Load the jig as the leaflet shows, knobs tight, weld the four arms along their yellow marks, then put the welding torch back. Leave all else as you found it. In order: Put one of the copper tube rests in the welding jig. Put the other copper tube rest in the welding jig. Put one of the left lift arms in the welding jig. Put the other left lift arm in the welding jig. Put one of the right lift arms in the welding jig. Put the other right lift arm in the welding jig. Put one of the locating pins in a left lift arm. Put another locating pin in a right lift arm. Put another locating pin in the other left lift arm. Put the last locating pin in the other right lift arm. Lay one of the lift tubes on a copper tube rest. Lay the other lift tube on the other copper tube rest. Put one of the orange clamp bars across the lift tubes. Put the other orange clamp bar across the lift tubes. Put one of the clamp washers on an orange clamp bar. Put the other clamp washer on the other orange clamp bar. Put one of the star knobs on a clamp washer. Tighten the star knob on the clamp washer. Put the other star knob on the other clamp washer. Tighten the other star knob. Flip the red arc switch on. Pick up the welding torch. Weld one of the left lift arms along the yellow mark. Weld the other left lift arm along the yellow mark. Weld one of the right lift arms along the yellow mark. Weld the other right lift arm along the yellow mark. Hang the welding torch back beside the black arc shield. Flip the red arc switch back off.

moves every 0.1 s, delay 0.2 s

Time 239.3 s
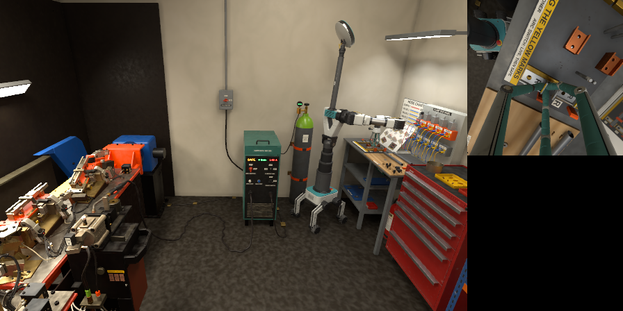C521 R870728914500600500600500498000t500492699i504504699m496504699e864645826

R499508499500501504500
R499513499
R499514500
R498510500500500501500
hold
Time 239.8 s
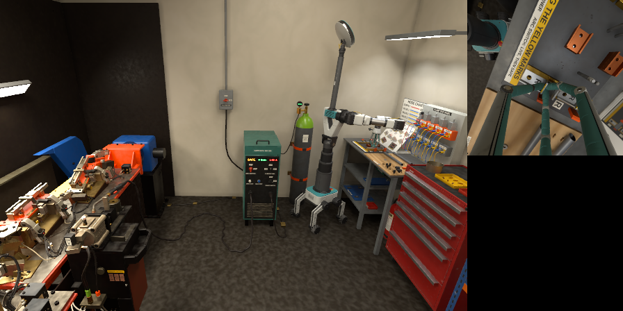C521 R870731913497600500600503497000t500492699i504504699m496504699e864647826

hold
R499500500
hold
hold
Rt500509497i490494496m510494496
